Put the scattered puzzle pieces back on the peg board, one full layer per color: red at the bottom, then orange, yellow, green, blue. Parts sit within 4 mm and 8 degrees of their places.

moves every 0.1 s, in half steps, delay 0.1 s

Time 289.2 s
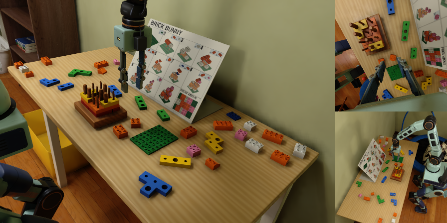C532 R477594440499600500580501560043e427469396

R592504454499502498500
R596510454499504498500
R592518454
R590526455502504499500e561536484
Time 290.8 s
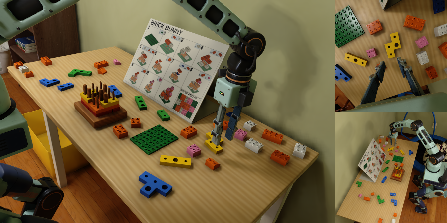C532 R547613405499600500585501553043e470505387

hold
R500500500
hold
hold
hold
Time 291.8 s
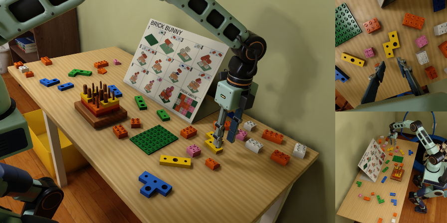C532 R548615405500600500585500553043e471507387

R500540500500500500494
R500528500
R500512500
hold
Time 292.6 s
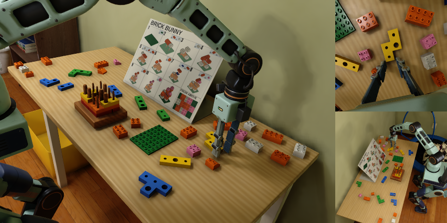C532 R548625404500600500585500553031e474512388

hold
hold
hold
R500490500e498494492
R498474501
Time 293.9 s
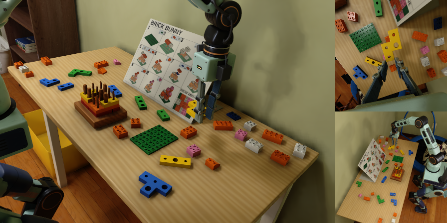C532 R528597411501600500583499555028e456487388

R399474533501496502500e432446499
R397488534e436456499
R397498531499496503500e439464504
R394500533499496503500e439466507
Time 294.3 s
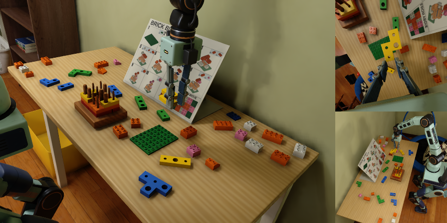C532 R506592418501600500582499557028e441475388

R392498534499496503500e438468505
R396498532501496502500e439472504
R397500534501496502500e441476503
R395500535501496502500e442478500
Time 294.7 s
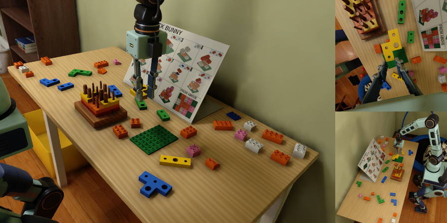C532 R484592425500600500580499560028e427468389

R394498533498496501500
R399500530498496501500
R404508530501496502500
R420514527501496502500
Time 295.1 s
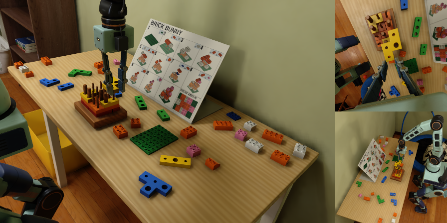C532 R461593432501600500578499562028e414464389

R446516519
R469514511
R486510504
hold
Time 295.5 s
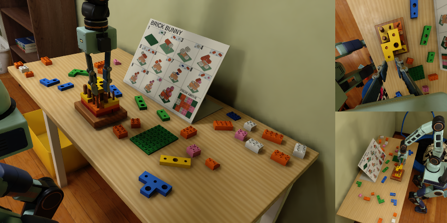C532 R450596436500600500577500564028e410463390

R500502500
hold
hold
R500500500
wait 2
R500502500
R499504498500498500500
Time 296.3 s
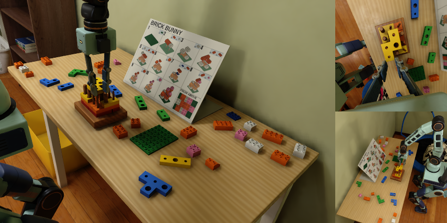C532 R450596436500600500577500563028e410463390

R501506497
R501506497
R499508498
R500510500
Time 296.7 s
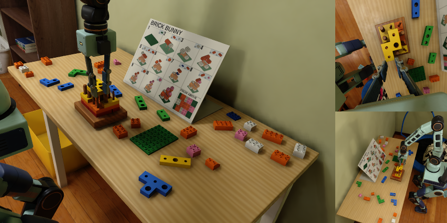C532 R450598436500600500577500564028e411463391

R500514500
R500518500
R498524501
R498528501
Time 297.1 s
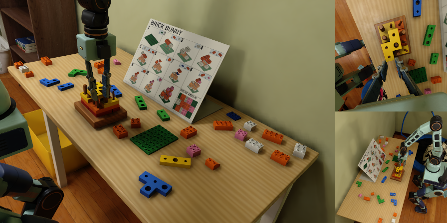C532 R450601436500600500577500564028e413464392

R500530500
R500528500
R500522500
R500514500
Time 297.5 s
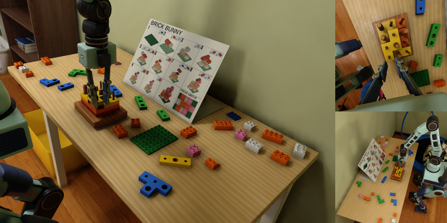C532 R450608436500600500577500564028e419466395

hold
hold
hold
R500500500500500500510
R500500500500500500509
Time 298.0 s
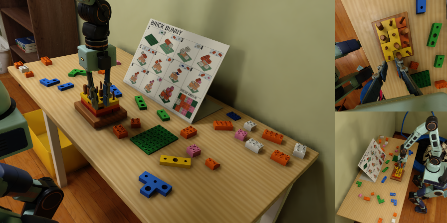C532 R450609436500600500577500564028e420467396

hold
hold
R500492500
R500480500
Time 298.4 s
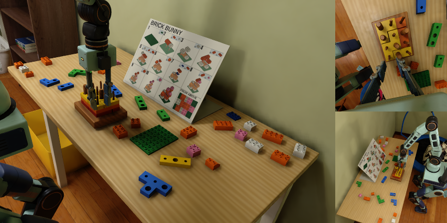C532 R450609436500600500577500564037e420467396

R500462500
R500446500
R506444494500496500500
R518458487501492502500
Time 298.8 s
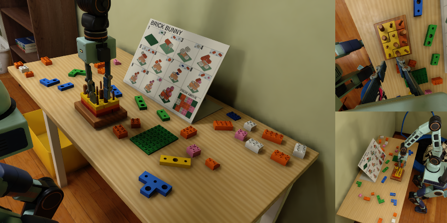C532 R450601436500600500577500564037e413464392

R534476475501486502506
R551492457498478501500
R564498447500472500500
R572500441500470500500
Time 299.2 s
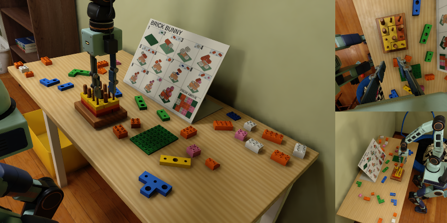C532 R457595430500600500569500572043e411463389

R576502436500468500500
R577502437500466500500
R577506435499466498500
R576512436499466498500e549516477
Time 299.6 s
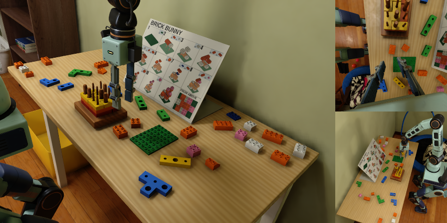C532 R473595417499600501550500586043e418465386

R570524442500468500500
R568540443500468500500
R562554448501472497500
R558564453501474497500
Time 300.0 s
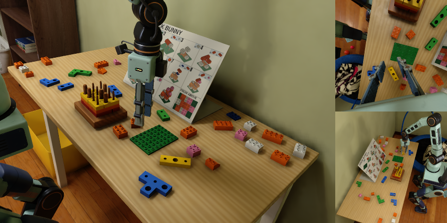C532 R489600403499600501528500596043e431469381

R546558463499478498500
R531544474499486498500
R518526484499492498500
R509512492
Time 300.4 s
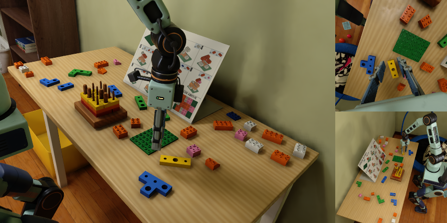C532 R499612395499600500512500599043e444477378

R503506498
hold
R500500500
hold
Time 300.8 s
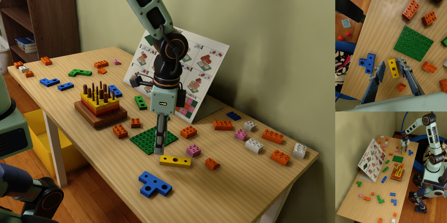C532 R500614394499600500511500599043e446478377

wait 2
R500504500
R499510498501498497500
R499522498
R500534500500500500500
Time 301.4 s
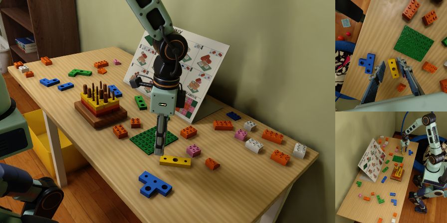C532 R500615393500600500510500599043e446478377

R500542500
R500538500500500500494
R500526500
R500512500
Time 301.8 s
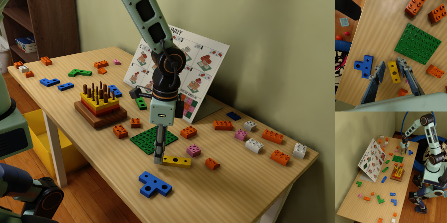C532 R500623393500600500510500599041e451482378

R500504500
hold
hold
R500500500500500500483
hold
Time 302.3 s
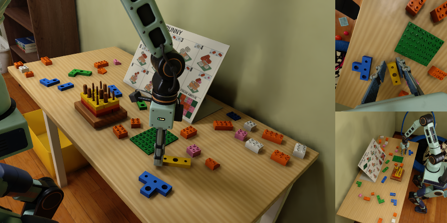C532 R500625393500600500510500599037e452483378

hold
hold
hold
hold
